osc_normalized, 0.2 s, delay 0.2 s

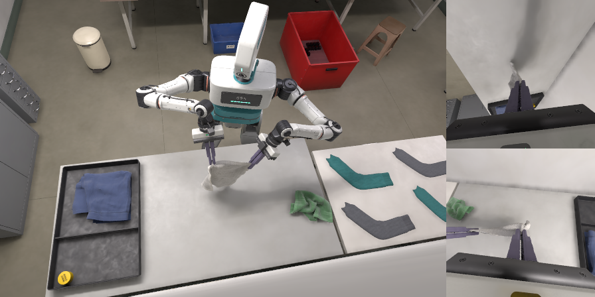R 499 -117 338, 50 19 -85, 23 -97 -9, 4. L 460 68 238, 40 -46 -79, 88 43 19, 3. Base. Camera 987 -107 1429, -45 3 -89, -7 100 7

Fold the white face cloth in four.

[-0.029, -0.010, -0.035, 0.008, -0.029, 0.015, 1.00, -0.030, 0.015, 0.078, 0.113, 0.000, -0.016, 1.00, 0.000, 0.000, 0.000]
